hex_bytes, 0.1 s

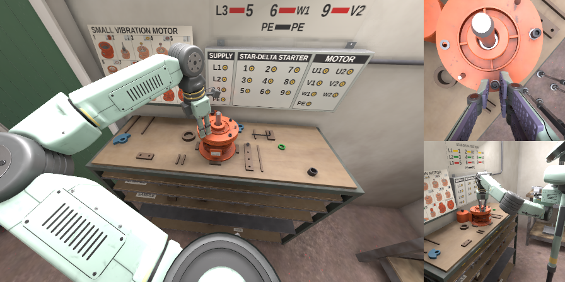R -32 335 417, 13 99 10, 52 2 -86, 16. Base. Head 9 43. Camera 494, 0 68 73, 100 0 0

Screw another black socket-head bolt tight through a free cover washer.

7FC80380280580253EDD8800800800800800
